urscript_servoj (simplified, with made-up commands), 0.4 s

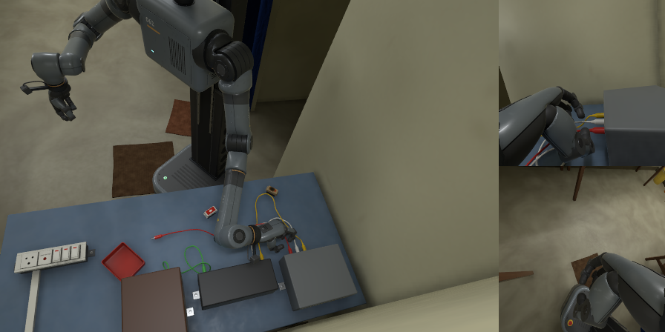R joints 12 49 -27 132 50 -110 148, 439 -193 168, 7 56 -83, -7 -82 -56, 6, tips 17 30 108, 25 62 109, 6 44 75, -13 40 67. L joints 1 16 28 69 -49 -105 142, 231 668 70, -27 58 -77, 90 -13 -41, 10, tips 22 -27 108, 25 -62 109, 6 -43 75, -13 -40 67. Torso joints 723. Base. Camera 658 653 1049, -50 -24 -83, -62 77 15
right: servoj([0.2100, 0.8544, -0.4773, 2.3089, 0.8668, -1.9153, 2.5890])
right: rq_move(239)
right: set_thumb([0.017, 0.030, 0.108])
right: set_index([0.025, 0.062, 0.109])
right: set_middle([0.006, 0.044, 0.075])
right: set_ring([-0.013, 0.040, 0.067])
left: servoj([0.0194, 0.2863, 0.4938, 1.1996, -0.8620, -1.8386, 2.4698])
left: rq_move(230)
left: set_thumb([0.022, -0.027, 0.108])
left: set_index([0.025, -0.062, 0.109])
left: set_middle([0.006, -0.043, 0.075])
left: set_ring([-0.013, -0.040, 0.067])
set_torso([0.723])
set_base([0.000, 0.000, 0.0000])

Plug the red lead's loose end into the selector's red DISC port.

right: servoj([0.2139, 0.8511, -0.4818, 2.3077, 0.8651, -1.9168, 2.5922])
right: set_middle([0.006, 0.043, 0.075])
right: set_ring([-0.013, 0.040, 0.066])
left: servoj([-0.0708, 0.1163, 0.5446, 1.4125, -0.9936, -1.8453, 2.4073])
left: rq_move(237)
left: set_thumb([0.018, -0.029, 0.108])
left: set_index([0.025, -0.063, 0.109])
set_base([0.000, 0.000, 0.0001])
